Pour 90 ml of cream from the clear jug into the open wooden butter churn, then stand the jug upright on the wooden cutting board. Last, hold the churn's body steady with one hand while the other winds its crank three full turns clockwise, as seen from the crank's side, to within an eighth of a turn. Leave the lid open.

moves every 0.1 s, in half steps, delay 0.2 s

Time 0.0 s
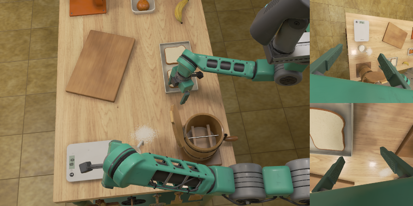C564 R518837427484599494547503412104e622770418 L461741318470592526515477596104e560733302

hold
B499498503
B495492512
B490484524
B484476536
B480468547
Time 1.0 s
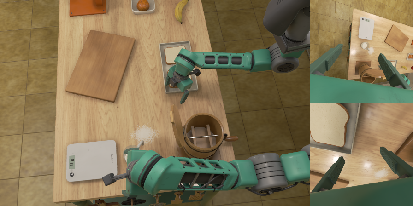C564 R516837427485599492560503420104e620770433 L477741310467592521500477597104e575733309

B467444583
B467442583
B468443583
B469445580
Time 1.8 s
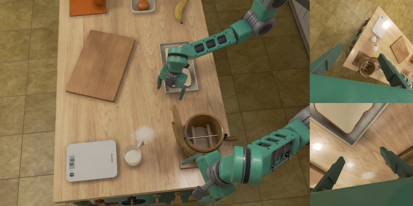C564 R510837427490599486589503454104e602770477 L526741305461592505458477588104e614733346

B483473542
B488481530
B493488517
hold
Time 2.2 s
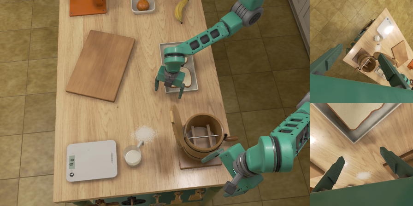C564 R508837427492599485594503467104e591770490 L541741308460592499446477581104e624733362

hold
hold
hold
hold
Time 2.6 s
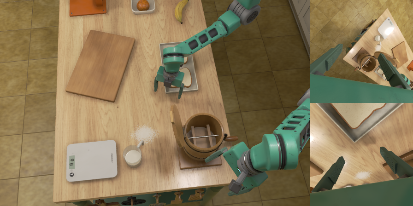C564 R508837426492599485595502469104e589770492 L543741308460592498444478580104e625733366

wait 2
R498500501
R489500501501500504500
R476502504504498509500
R461502506508496517500
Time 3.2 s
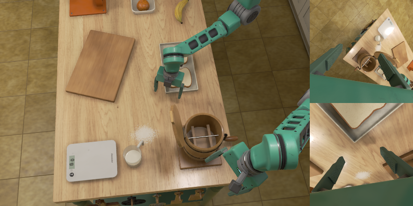C564 R507837426492599485595503469104e589770492 L543741308461592498444478580104e625733366

R446500508510496524500
R429496507510494530500
R416492510513492535500
R404486509516488540500
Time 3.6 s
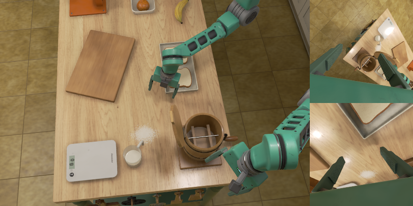C564 R499837428480597490594516471104e587771491 L543741308461592498444478580104e625733366

R395476506516486546500
R388464500517482550500
R382450492521480553500
R381438480523476558500
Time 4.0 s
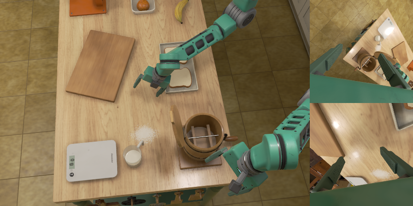C564 R480834429455589496588544482104e584771489 L543741308460592498444478580104e625733366

R383424466525470561500
R391414451526464563500
R402404435526460563500
R416398414528456564500
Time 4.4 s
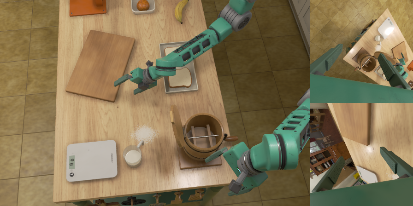C564 R457821425425566498566575506104e579772485 L543741308461592498444478580104e625733366

R435396397530450562500
R457402378531446560500
R481412366534442557500
R505428354537438554500
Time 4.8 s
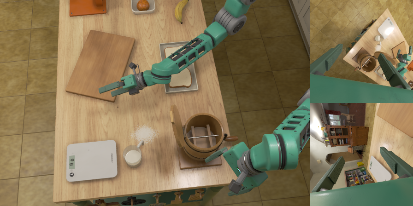C564 R441801407407531481523590537104e573772480 L543741308460592498444478580104e625733366

R525446349540434550500
R541470352542432545500
R553490361543434539500
R562508374546434536500e463464467
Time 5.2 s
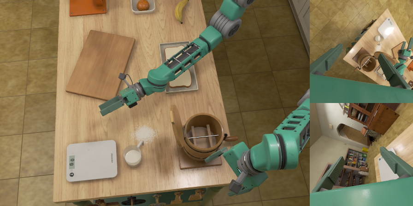C564 R442788379415508447471577558104e567771475 L543741308461592498444478580104e625733366

R567530386549434532500e465478470 Le500500500
R566550404553436527500e463486469
R558560431552442521500e464482471
R555570453553446517500
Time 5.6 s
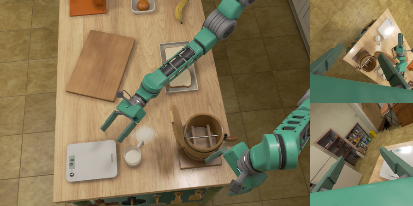C564 R453791355443512419431547556104e560766469 L543741308461592498444478580104e625733366

R549578474552450514500
R543578493551456512500
R537574508549460509500
R530568521548464507500
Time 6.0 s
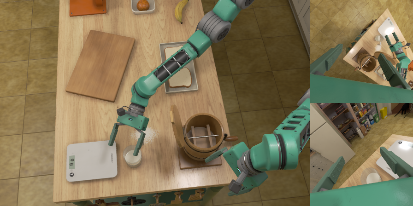C564 R464804347471537412410520539104e554763463 L543741308460592498444478580104e625733366

R523562529546470505500
R517556536543474503500
R513546537536478504500
R508538538531482502500
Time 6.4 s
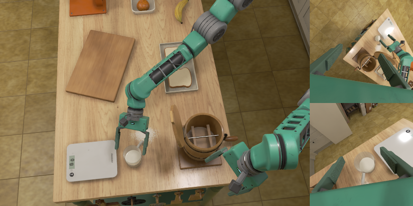C564 R469818351487563424402505521104e549759460 L543741308460592498444478580104e625733366

R506528533527484501500
R503522528522488502500
R501514519515492500500
R501510511508496500500
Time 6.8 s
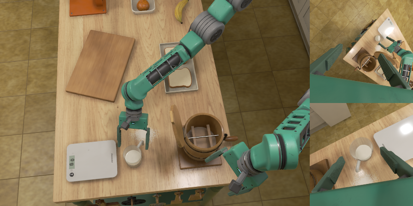C564 R471825358495578437400501509104e546757457 L543741308460592498444478580104e625733366

R501504504
hold
hold
hold
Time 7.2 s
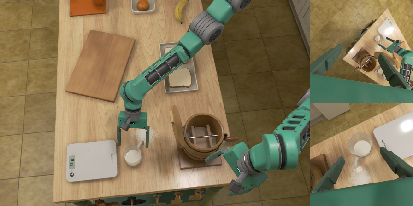C564 R471827360496581441400500506104e545756456 L543741308460592498444478580104e625733366

R498510491
R498524483
R498540470
R497544466
R499546466
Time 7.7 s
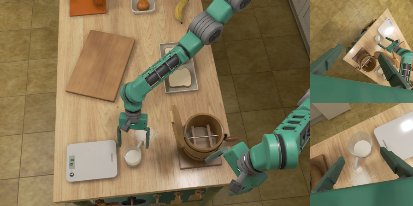C564 R471829358496581441400500506104e544755455 L543741308461592498444478580104e625733366

R497538472
R498534477
R498530479
R498526479
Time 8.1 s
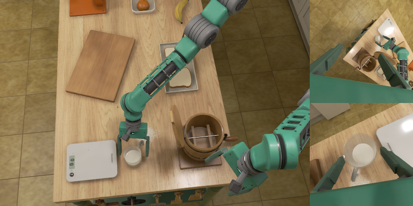C564 R471837352497581441400500506104e538751448 L543741308460592498444478580104e625733366

R500522484
Re481472478
R501504498
hold
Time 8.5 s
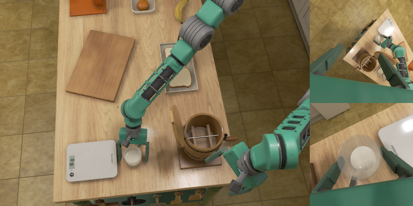C564 R470843348496581441400500506104e533745442 L543741308460592498444478580104e625733366

R500500500500500500463
R500500500
hold
hold
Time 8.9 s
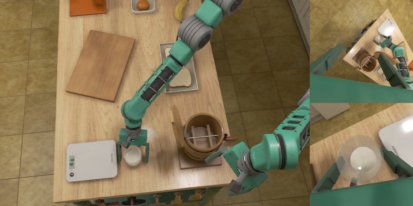C564 R470843348496581441400500506104e531743440 L543741308461592498444478580104e625733366

hold
hold
hold
hold
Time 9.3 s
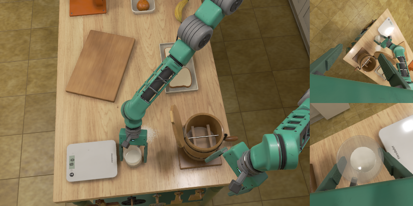C564 R470843348496581441400500506086e531743440 L543741308461592498444478580104e625733366

hold
hold
hold
hold
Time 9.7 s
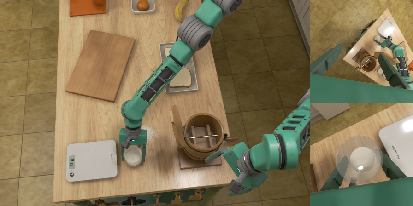C564 R470843348496581441400500506077e531743440 L543741308461592498444478580104e625733366

R500482500
R500460500
R504432509502502501500e547550546
R508416523
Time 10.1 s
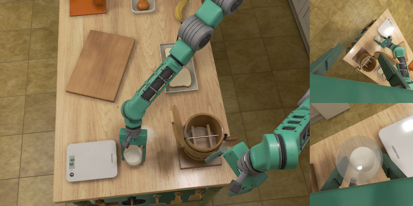C564 R471842348496581441400500506077e532743441 L543741308461592498444478580104e625733366

R521428553503504503500
R533448582503504505500
R544466603507506506500
R549472609507506506500
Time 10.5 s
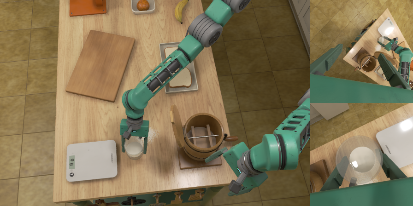C564 R473827355494582443400498508077e543753451 L543741308461592498444477580104e625733366

R547470606506508508500
R552470606506508508500e589526583
R557470603508508508500e590518579
R560468599510510509500e589510576
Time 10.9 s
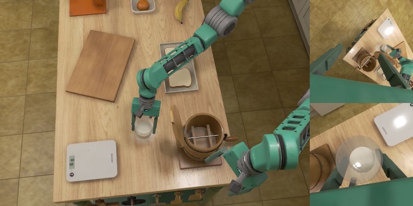C564 R483821376487584447401493513077e560762469 L543741308461592498444477580104e625733366

R565462595510512509500
R572460586510512509500
R580452572511512511500
R586446555515514514500
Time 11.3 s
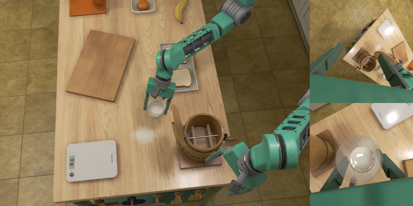C564 R495815395478586454403486520077e578764485 L543741308461592498444477580104e625733366

R589444524514516516500
R589442493514516516500
R583444461513516514500
R571448439513514514500
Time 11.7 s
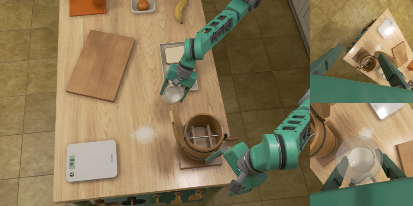C564 R512804404465587465407474528077e591759500 L543741308461592498444477580104e625733366

R554462438515510514500
R539472449519506515500
R524484467522502517500
R514486479524500519500
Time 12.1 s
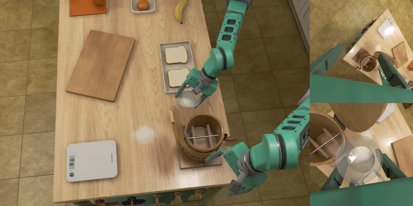C564 R525795394454586477413462532077e582758499 L543741308461592498444478580104e625733366

R510490488526500520500
R509490490528500520500
R507490489526500518500
R504490493522500517500
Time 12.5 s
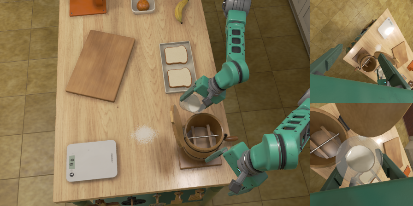C564 R528793390443581492420446525077e578759489 L543741308461592498444478580104e625733366

R503494497514500510500
R502498499
hold
hold
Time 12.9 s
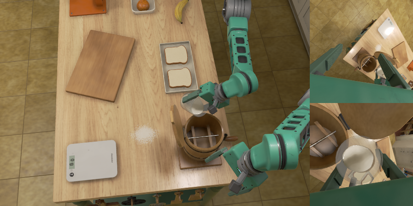C564 R529791389435576502425436517077e577759481 L543741308461592498444478580104e625733366

hold
hold
hold
hold
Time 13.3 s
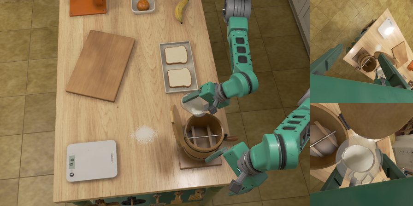C564 R529791389435576502425436517077e577759481 L543741308461592498444478580104e625733366

hold
hold
hold
R498498499507500504500
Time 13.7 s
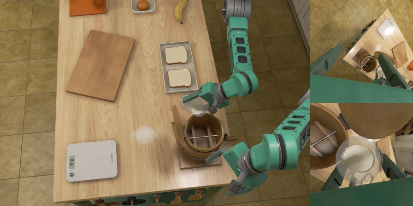C564 R529791389435576502425436517077e577759481 L543741308461592498444478580104e625733366

R498496501512500510500
R500496500513500512500
R499496502514500510500
R499496502512500508500
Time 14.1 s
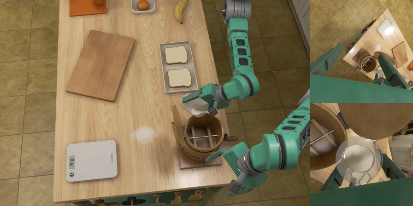C564 R529791389432574506428432514077e577759479 L543741308461592498444478580104e625733366

R498496499512500508500
R500496500511500507500
R500496500510500509500
R500496500509500507500
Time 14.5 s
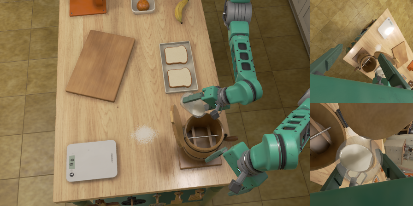C564 R529791389428569512432427508077e577758476 L543741308461592498444478580104e625733366

R500496500509500507500
R500496500509500507500
R500496500510500509500
R500496500511500507500
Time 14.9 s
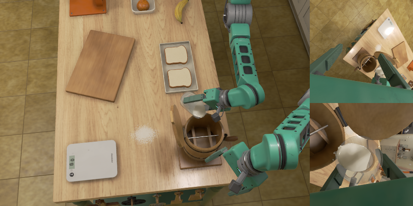C564 R529790389425565516435424504077e577758474 L543741308461592498444478580104e625733366

R500496500509500507500
R500496500509500507500
R501496498509500507500
R501494498511500507500
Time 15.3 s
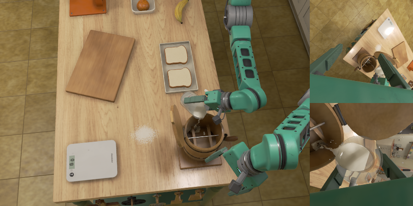C564 R529789390422560520439421499077e577758472 L543741308461592498444478580104e625733366

R501494498511500507500
R500494500508500508500
R500494500509500507500
R502494501509500507500
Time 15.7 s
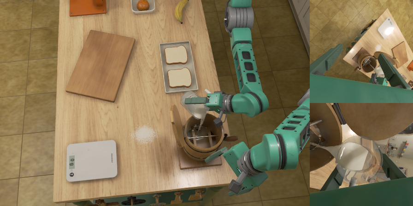C564 R529789389420554524443418493077e578758469 L543741308461592498444478580104e625733366

R501494498511500507500
R501496498511500507500
R501494498509500507500
hold
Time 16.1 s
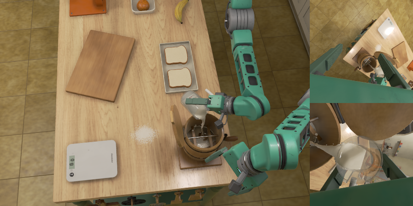C564 R529788389417549527447416488077e578758467 L543741308461592498444478580104e625733366

hold
hold
hold
hold
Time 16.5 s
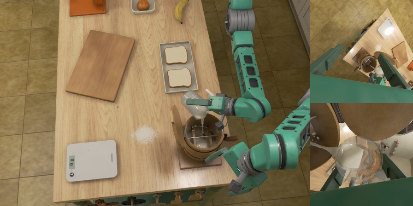C564 R529787389416546528448415486077e578758466 L543741308461592498444478580104e625733366

hold
hold
hold
hold
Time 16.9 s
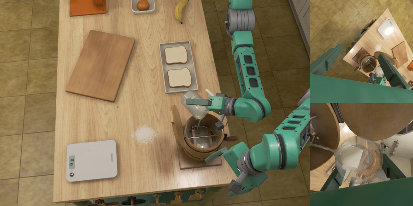C564 R529787389416546528448415486077e578758466 L543741308461592498444478580104e625733366

hold
hold
hold
hold
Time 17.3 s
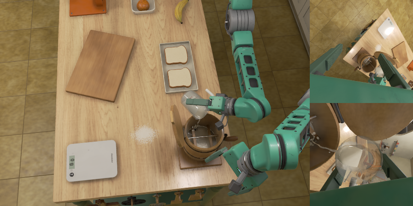C564 R529787389416546528448415486077e578758466 L543741308461592498444478580104e625733366

hold
hold
hold
hold
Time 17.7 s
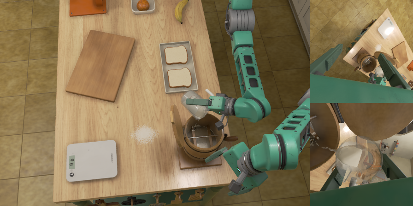C564 R529787389416546528448415486077e578758466 L543741308461592498444478580104e625733366

hold
R499504502491500493500
R499510502481500486500
R497512503472500480500
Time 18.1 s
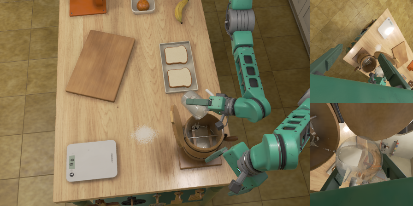C564 R529787389416547528448416486077e578758466 L543741308461592498444478580104e625733366

R499514502469500477500
R500512500467500476500
R500510500467500476500
R500508500467500476500
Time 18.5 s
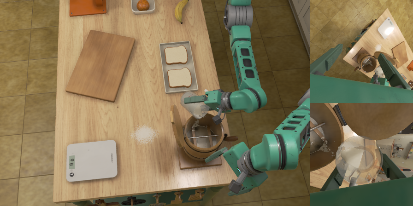C564 R529790389424562518437423502077e577758472 L543741308461592498444477580104e625733366

R499506502468500474500
R497508503468500474500
R494510507467500476500
R493512511467500476500
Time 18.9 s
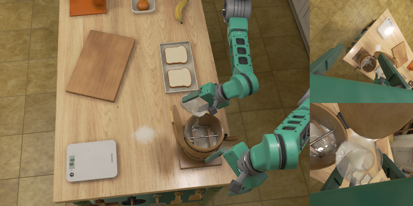C564 R529792390436577502425437518077e577758480 L543741308461592498444477580104e625733366

R492512514467500476500
R480512528470502479500
R469516545474504482500
R455520566478506488500
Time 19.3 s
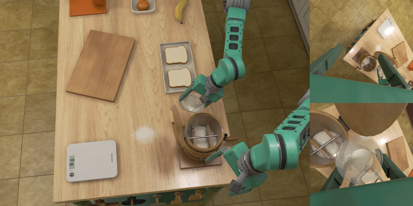C564 R527794392450585483416456531077e579758492 L543741308461592498444477580104e625733366

R444524582484508491500
R434528590488508497500
R430528589490510497500
R426528587490510497500
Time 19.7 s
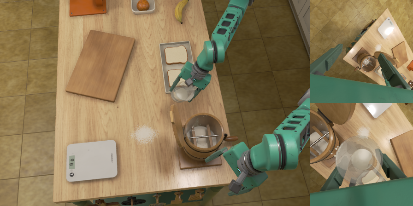C564 R517798405456586473414468539077e587757505 L543741308461592498444477580104e625733366

R423528583489510495500
R420528580489510495500
R415528576489510495500
R414528572489510495500
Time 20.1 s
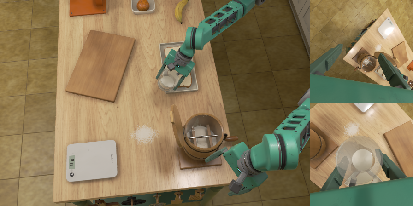C564 R503804422457585469416474547077e600755506 L543741308460592498444477580104e625733366

R410530569489510495500
R408528564491510495500
R402528560491510495500
R400528555489510495500
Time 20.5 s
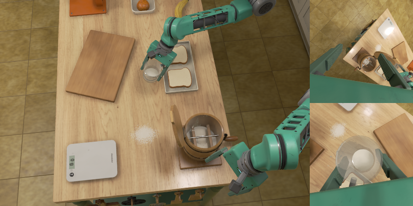C564 R485810437458584465418482554077e601758494 L543741308460592498444478580104e625733366

R398528553489510495500
R397528548489510495500
R395528544489510493500
R392528539489510493500
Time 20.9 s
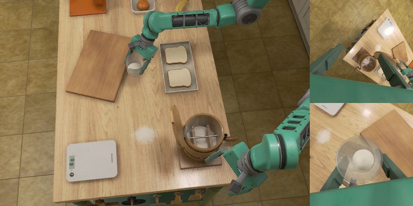C564 R466816448459583461421489561077e588762485 L543741308460592498444478580104e625733366

R391526534491508493500
R390528530493508496500
R392526524495506496500
R399530520
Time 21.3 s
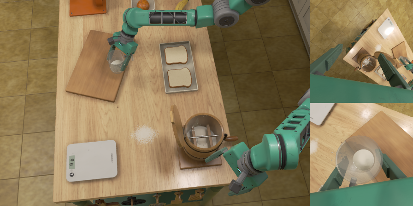C564 R444822455460581458425497566077e566763483 L543741308460592498444478580104e625733366

R411532515499502498500
R442542509
R472550503500502500500
R494548498
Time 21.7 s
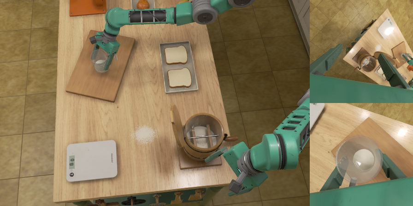C564 R425828460461581456426500567077e545759484 L543741308460592498444478580104e625733366

R501534496
R501522496e498512499 Le500498500
R501518498
R502512499
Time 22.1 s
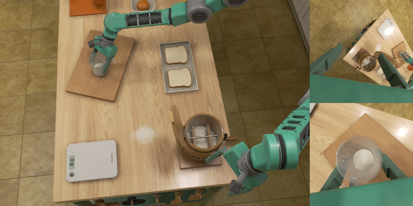C564 R423836460460581457427500568077e539758485 L543741308460592498444478580104e625733366

hold
hold
hold
hold
